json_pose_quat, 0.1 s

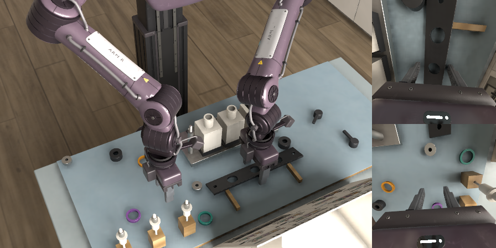R 534 -286 920, 0 0 -100, 100 -1 0, 45. L 558 -33 874, 0 0 -100, 100 0 0, 66. Base. Camera 1178 -545 1933, -60 30 -74, 45 89 -1
{"right": {"position": [0.534, -0.286, 0.920], "rotation": [0.002, -0.709, -0.705, -0.001], "gripper": 0.045}, "left": {"position": [0.558, -0.033, 0.874], "rotation": [0.001, -0.708, -0.707, -0.001], "gripper": 0.066}, "base": [0.000, 0.000, 0.000]}

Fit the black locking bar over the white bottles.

{"right": {"position": [0.533, -0.286, 0.920]}, "left": {"rotation": [0.001, -0.707, -0.707, -0.001], "gripper": 0.036}}
